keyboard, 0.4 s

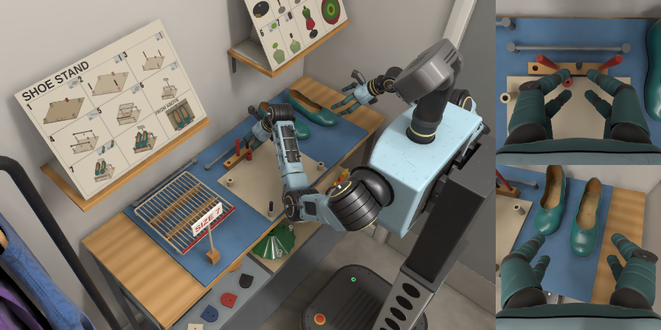R 327 1110 1279, -62 71 33, 47 0 88, 93, tips 19 -55 131, 19 54 131, -19 54 131, -19 -54 131. L -4 1150 1126, -37 87 34, 68 1 73, 22, tips 18 19 131, 19 -19 131, -19 -18 131, -19 18 131. Base. Camera 1253, -2 75 66, 100 2 0

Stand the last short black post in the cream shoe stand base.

L> a10 f24 w10
